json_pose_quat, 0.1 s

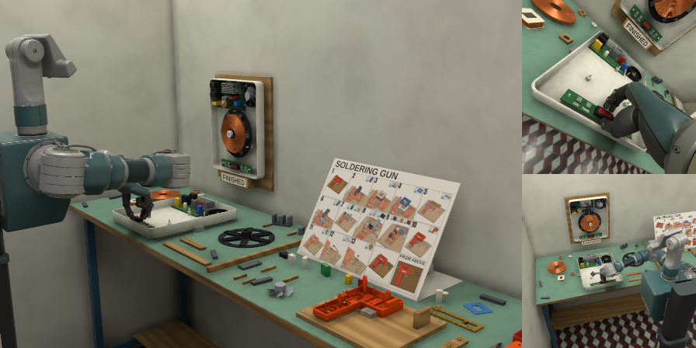R 437 246 48, 4 0 -100, 100 0 4, 20, tips 16 32 124, 23 67 125, 6 67 125, -10 43 56, -22 42 51. Base. Camera -391 -1460 605, 60 77 -22, 78 -62 -1
{"arm": {"position": [0.437, 0.246, 0.048], "rotation": [0.012, 0.706, 0.708, 0.015], "gripper": 0.020, "thumb": [0.016, 0.032, 0.124], "index": [0.023, 0.067, 0.125], "middle": [0.006, 0.067, 0.125], "ring": [-0.010, 0.043, 0.056], "little": [-0.022, 0.042, 0.051]}, "base": [0.000, 0.000, 0.000]}

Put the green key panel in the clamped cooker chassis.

{"arm": {"position": [0.437, 0.246, 0.049], "rotation": [0.012, 0.706, 0.708, 0.014], "gripper": 0.027, "thumb": [0.014, 0.023, 0.125], "index": [0.024, 0.065, 0.125], "middle": [0.006, 0.066, 0.125], "ring": [-0.011, 0.043, 0.056], "little": [-0.021, 0.042, 0.051]}}
